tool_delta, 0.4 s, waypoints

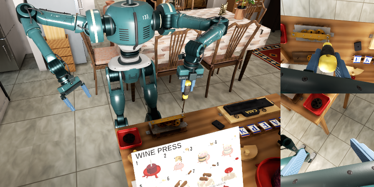R -312 639 758, 45 86 -24, -48 1 -87, 110. L 220 557 753, -1 100 0, 99 1 13, 33. Base. Camera 816, -1 61 79, 100 1 0

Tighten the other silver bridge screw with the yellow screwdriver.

R500500500 L500500499500500409467 B500500500
